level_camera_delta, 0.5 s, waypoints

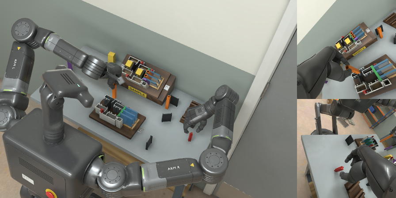R 264 1196 799, -1 100 0, -99 -1 -17, 19, tips 15 23 124, 15 70 125, 6 44 75, -10 40 66, -21 39 60. L -69 1092 944, 0 100 3, -50 3 -87, 2, tips 16 -35 124, 17 -58 125, 6 -46 62, -10 -42 56, -22 -42 51. Base. Camera 1277, 5 78 62, 100 -7 0

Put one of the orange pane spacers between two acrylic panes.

R500500500500500499499t500500499i500500500m500500500r500500500l500500500 L542511433501494499498t501490497i501509497m500501501r500500500l500500500 B500500500
